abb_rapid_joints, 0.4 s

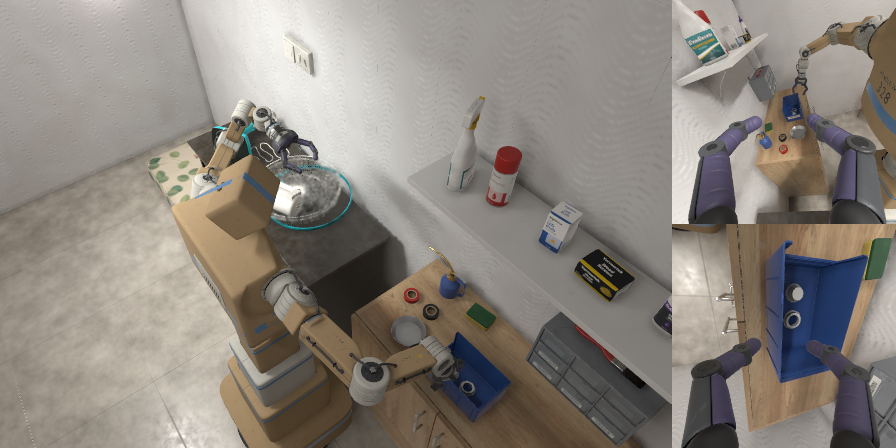R joints 50 89 -62 90 -57 0 89, 355 -597 181, 35 1 -94, 94 2 35, 53, tips 0 -35 146, 0 35 146. L joints 70 50 -16 122 -66 31 171, 332 121 581, 11 -96 -25, -96 -4 -29, 52, tips 0 35 146, 0 -34 147. Torso joints 607. Camera -274 -991 1714, 35 56 -75, 81 -58 -5
T_ROB_R: MoveAbsJ [49.8,89.4,-61.8,89.7,-57.0,0.0,88.7], vmax, fine, tool0;
T_ROB_R: g_MoveTo 53.2;
T_ROB_R: Set_thumb [0.0,-35.2,145.8];
T_ROB_R: Set_index [0.0,34.5,146.1];
T_ROB_L: MoveAbsJ [70.3,50.0,-15.9,121.7,-66.5,30.8,171.2], vmax, fine, tool0;
T_ROB_L: g_MoveTo 52.4;
T_ROB_L: Set_thumb [0.0,34.8,146.2];
T_ROB_L: Set_index [0.0,-34.2,146.6];
Set_torso [606.6];

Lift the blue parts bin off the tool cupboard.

T_ROB_R: MoveAbsJ [48.4,86.3,-62.7,86.4,-54.7,-0.7,87.4], vmax, fine, tool0;
T_ROB_R: g_MoveTo 44.0;
T_ROB_R: Set_thumb [0.0,-30.2,145.8];
T_ROB_R: Set_index [0.0,30.5,146.1];
T_ROB_L: MoveAbsJ [70.3,50.0,-16.0,121.5,-66.5,30.8,171.1], vmax, fine, tool0;
T_ROB_L: g_MoveTo 52.2;
T_ROB_L: Set_thumb [0.0,34.8,146.6];
T_ROB_L: Set_index [0.0,-34.1,146.8];
